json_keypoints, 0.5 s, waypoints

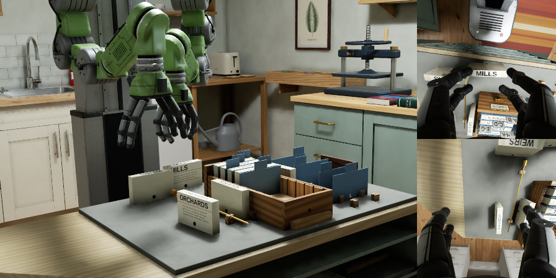R 520 -218 219, 0 0 -100, -10 99 0, 126, tips 18 -74 147, 18 74 147, -18 74 147, -18 -74 147. L 293 -15 164, 0 0 -100, -11 99 0, 61, tips 18 44 147, 18 -33 147, -18 -34 147, -18 33 147. Base. Camera 1606 -820 446, -81 56 -19, 57 82 -3
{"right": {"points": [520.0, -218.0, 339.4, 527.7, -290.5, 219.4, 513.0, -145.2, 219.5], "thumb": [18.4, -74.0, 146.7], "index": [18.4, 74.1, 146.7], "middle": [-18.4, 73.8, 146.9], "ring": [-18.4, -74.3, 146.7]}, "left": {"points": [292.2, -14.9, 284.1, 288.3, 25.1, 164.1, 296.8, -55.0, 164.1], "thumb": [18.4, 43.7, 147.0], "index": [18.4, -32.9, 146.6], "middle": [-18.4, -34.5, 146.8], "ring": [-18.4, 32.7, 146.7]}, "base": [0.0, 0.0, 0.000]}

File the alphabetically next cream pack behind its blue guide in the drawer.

{"right": {"points": [519.7, -217.1, 340.1, 528.0, -289.6, 220.1, 513.3, -144.5, 220.0], "thumb": [18.4, -74.6, 147.0], "index": [18.4, 73.8, 146.8], "middle": [-18.4, 73.1, 147.0], "ring": [-18.4, -73.9, 146.7]}, "left": {"points": [291.7, -15.0, 284.3, 289.8, 7.1, 164.3, 294.5, -37.2, 164.3], "thumb": [18.4, 21.1, 147.1], "index": [18.4, -17.3, 146.6], "middle": [-18.4, -18.4, 146.9], "ring": [-18.4, 17.2, 146.7]}, "base": [0.1, -0.3, 0.000]}
